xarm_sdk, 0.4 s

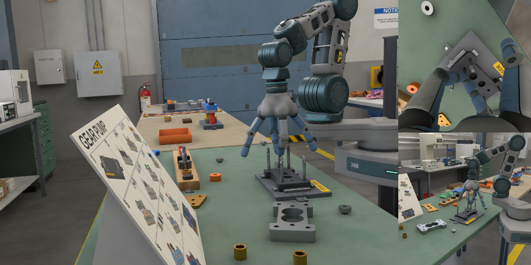R 359 -131 943, 0 2 -100, 51 86 1, 2, tips 0 -10 157, 98 0 156, 0 11 156, -98 0 155. Base. Camera 1162 625 1177, -57 -81 -16, -81 58 -6
arm.set_servo_cartesian([359.0, -131.0, 942.9, 179.2, -0.5, 149.5])
arm.set_gripper_position(10)
arm.move_thumb(0.0, -9.8, 156.6)
arm.move_index(97.6, 0.0, 155.9)
arm.move_middle(0.0, 11.2, 156.5)
arm.move_ring(-98.2, 0.0, 155.4)
base.move(0.0, 0.0, 0.0)

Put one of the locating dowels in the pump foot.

arm.set_servo_cartesian([359.2, -131.7, 937.3, 179.0, 0.0, 149.5])
arm.set_gripper_position(0)
arm.move_thumb(0.0, 2.0, 149.3)
arm.move_index(97.5, 0.0, 156.0)
arm.move_middle(0.0, -8.7, 144.5)
arm.move_ring(-97.5, 0.0, 155.4)
